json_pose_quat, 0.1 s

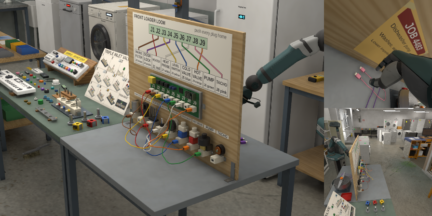R 155 622 161, 20 1 -98, -10 100 0, 18, tips 15 24 125, 15 70 125, 6 44 74. Base. Camera -1928 1136 995, 94 -10 -33, -10 -99 -1
{"arm": {"position": [0.155, 0.622, 0.161], "rotation": [0.099, -0.050, 0.994, 0.002], "gripper": 0.018, "thumb": [0.015, 0.024, 0.125], "index": [0.015, 0.070, 0.125], "middle": [0.006, 0.044, 0.074]}, "base": [0.000, 0.000, 0.000]}

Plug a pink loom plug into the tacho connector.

{"arm": {"position": [0.154, 0.651, 0.126], "rotation": [0.107, -0.060, 0.992, 0.008], "thumb": [0.014, 0.024, 0.125], "middle": [0.006, 0.044, 0.075]}}
